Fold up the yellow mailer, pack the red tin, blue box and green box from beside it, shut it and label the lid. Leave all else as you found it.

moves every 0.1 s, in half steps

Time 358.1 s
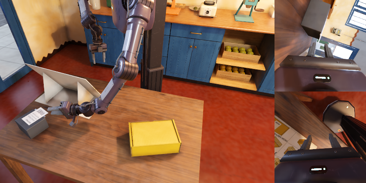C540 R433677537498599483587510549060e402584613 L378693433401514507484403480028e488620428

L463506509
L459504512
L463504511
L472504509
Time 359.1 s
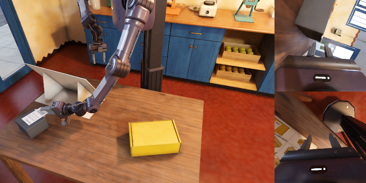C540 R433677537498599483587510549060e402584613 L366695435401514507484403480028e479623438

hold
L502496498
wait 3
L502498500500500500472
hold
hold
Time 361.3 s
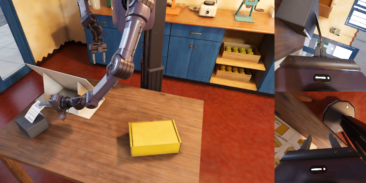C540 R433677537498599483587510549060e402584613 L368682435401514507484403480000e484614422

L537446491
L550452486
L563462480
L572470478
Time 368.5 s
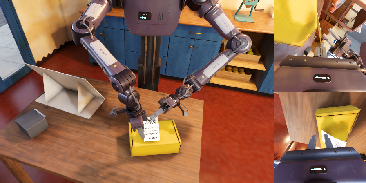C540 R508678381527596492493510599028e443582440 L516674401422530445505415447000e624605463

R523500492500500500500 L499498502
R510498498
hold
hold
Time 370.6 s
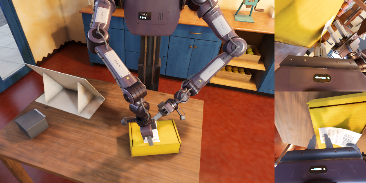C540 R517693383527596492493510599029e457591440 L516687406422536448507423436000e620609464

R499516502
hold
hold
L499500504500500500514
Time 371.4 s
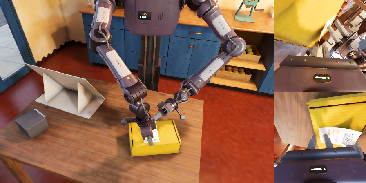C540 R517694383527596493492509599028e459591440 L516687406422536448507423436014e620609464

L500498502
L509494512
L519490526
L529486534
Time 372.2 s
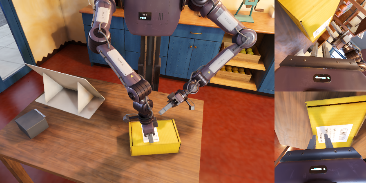C540 R517692387517598495491507599028e459590440 L532680418422536448507423436014e632601472

R490490568508498525500 L570466549
R489498573512498524500e526492498 L563470544
R490502566512498522500e533494498 L552476536
R494510541508498515500 L537484524
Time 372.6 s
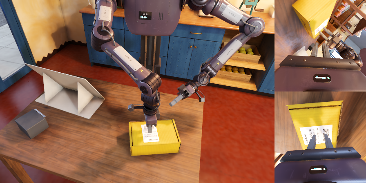C540 R516692401501600503489497599028e462588439 L545674427422536448507423436014e641590479

R496520516 L522490513
R495522503 L510496508
R496520501
R499514502 L497498503
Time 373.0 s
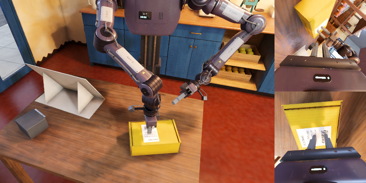C540 R515695402500600503489497599028e465590440 L547673429422536448507423436014e643587481

R497514503498500500500
R497514503485500498500
R497514503474500496500
R497512505483500496500
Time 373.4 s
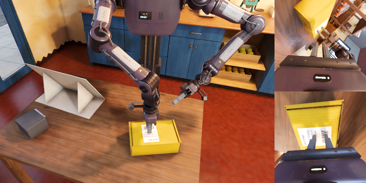C540 R515695401501600490489510599028e458590440 L547673428422536448507423436014e643587481

hold
hold
hold
hold
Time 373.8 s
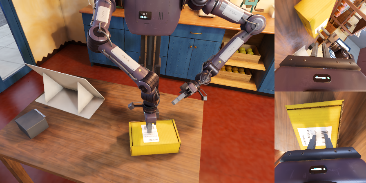C540 R515695401501600490489510599028e457590440 L547673428422536448507423436014e643587481

hold
L498500500
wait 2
R491482504498500500532 L519496501500500500540
R481454507 L541492500500500500540
R459438516 L552488502500500500540
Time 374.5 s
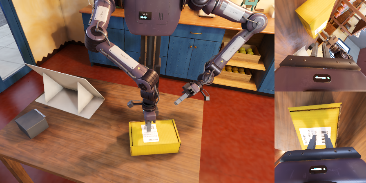C540 R514690402500599490489510599028e454588439 L552673428422536448507423436014e644584482

R432444533 L549488506500502500540
R415452540e404466513 L547490507500500500540
R408462544e408466521 L546490503500500500527
R408466544 L544492502
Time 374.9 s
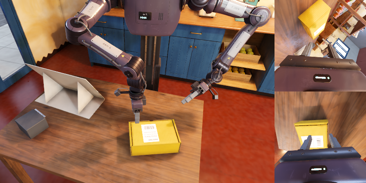C540 R497680410501599489489511599060e433580443 L563671428422536449507424436060e647578486

R412466543 L539494499
R419468539 L527496501
R432474533 L515496502
R450482525 L507498502
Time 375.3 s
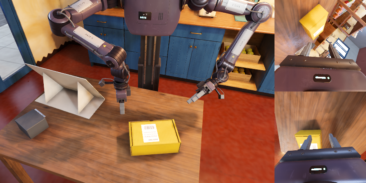C540 R480673418501599489489511599060e416575452 L569670428422536449507424436059e648575488

R469488516
R485494508
R495498503
hold
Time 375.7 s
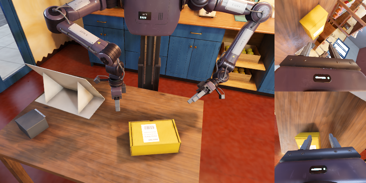C540 R475672420501599489489511599060e412574455 L570670428422536449507424436059e648575488

hold
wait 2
L499498504
hold
hold
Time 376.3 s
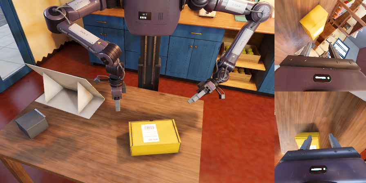C540 R476672420501599489489511599060e412574455 L570670428422536449507424436059e648575488

L497498503
hold
hold
hold
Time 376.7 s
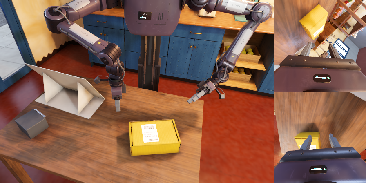C540 R476672420501599489489511599060e412574455 L570669428422536449507424436059e648575488

hold
hold
hold
hold
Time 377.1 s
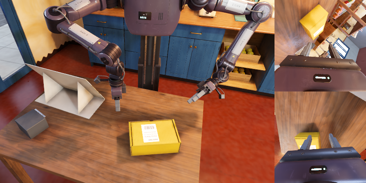C540 R476672420501599489489511599060e412574455 L570669428422536449507424436059e648575488

hold
hold
hold
hold
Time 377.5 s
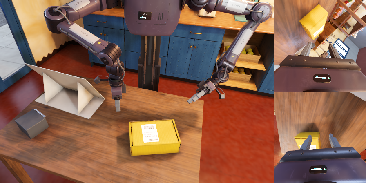C540 R476672420501599489489511599060e412574455 L570669428422536449507424436059e648575488

done
